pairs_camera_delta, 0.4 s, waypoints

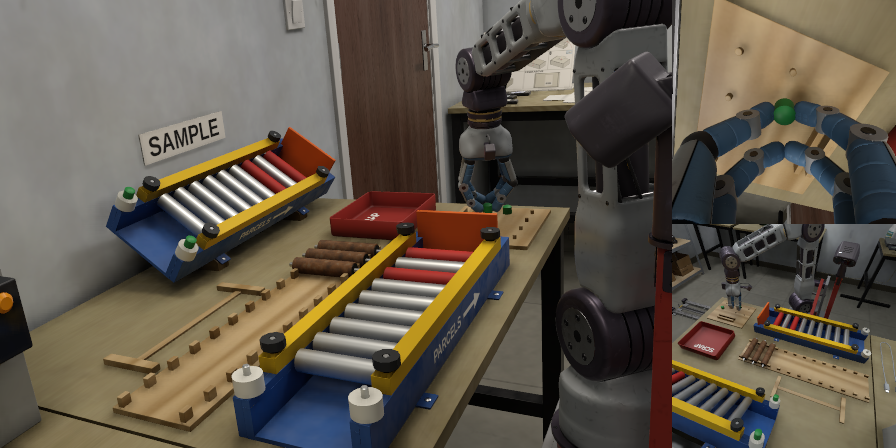R 284 -43 1266, 11 91 39, -99 7 11, 12, tips 19 -13 146, 18 15 146, -18 6 144, -18 -6 143. Camera 434, -10 -95 -30

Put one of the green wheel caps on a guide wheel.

position x=-35 y=-20 z=-90 rotation rx=-0.6 ry=-4.7 rz=-1.6 grip=-12 thumb thumb_x=+0 thumb_y=+10 thumb_z=-4 index index_x=+0 index_y=-14 index_z=-5 middle middle_x=+0 middle_y=-5 middle_z=-2 ring ring_x=+0 ring_y=+4 ring_z=-2
